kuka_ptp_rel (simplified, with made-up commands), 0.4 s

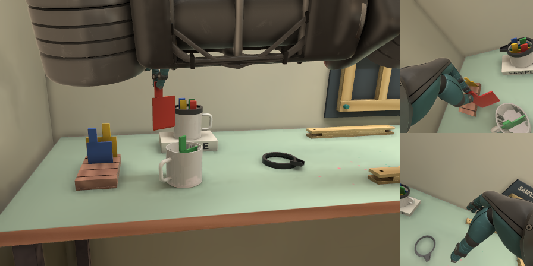R joints 113 11 -87 93 -105 91 -87, 517 83 355, 3 11 -99, 99 -17 2, 96, tips 15 -12 123, 21 106 124, 4 106 125, -13 107 122. L joints -28 84 41 121 56 -85 62, 470 494 239, 3 4 -100, -81 -59 -5, 0, tips 15 -35 125, 17 -51 125, 6 -45 63, -11 -42 57. Torso joints 412. Base. Camera -277 531 338, 94 -17 -28, -18 -98 1

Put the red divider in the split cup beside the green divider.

L: PTP_REL {A1 -0.35, A2 5.86, A3 -2.05, A4 3.07, A5 0.82, A6 -3.49, A7 12.95}
